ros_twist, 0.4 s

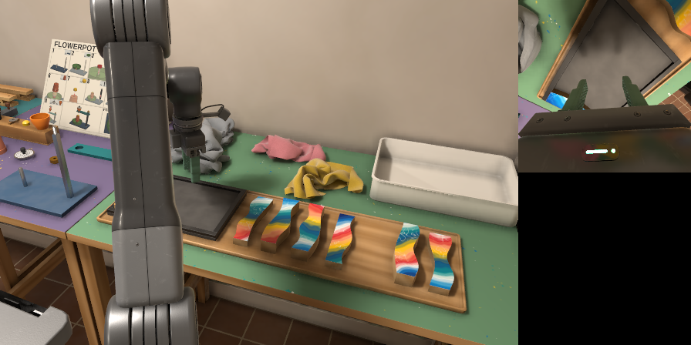R 539 221 103, 0 0 -100, -69 -72 0, 58. Base. Camera -263 -277 655, 80 32 -51, 38 -92 2

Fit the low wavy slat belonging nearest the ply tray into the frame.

twist: {linear: {x: -0.002, y: -0.255, z: 0.001}, angular: {x: 0.00, y: -0.01, z: -1.49}}
gripper: {position: 0.058}
cmd_vel: {linear: {x: 0.000, y: 0.000}, angular: {z: 0.000}}
